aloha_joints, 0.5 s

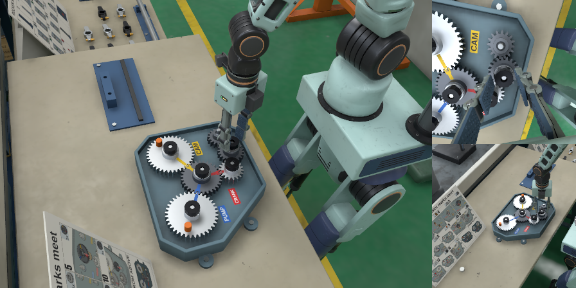R joints -12 9 -19 146 6 26 -127, 298 -32 101, 0 -1 -100, -91 -42 0, 40. Torso joints 405. Base. Camera 605 551 828, -27 -60 -75, -94 34 7
[-0.214, 0.155, -0.338, 2.541, 0.101, 0.458, -2.212, 0.29, 0.405, 0.000, 0.000, 0.000]

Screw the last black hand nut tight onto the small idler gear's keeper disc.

[-0.214, 0.155, -0.338, 2.541, 0.101, 0.458, -2.212, 0.13, 0.405, 0.000, 0.000, 0.000]
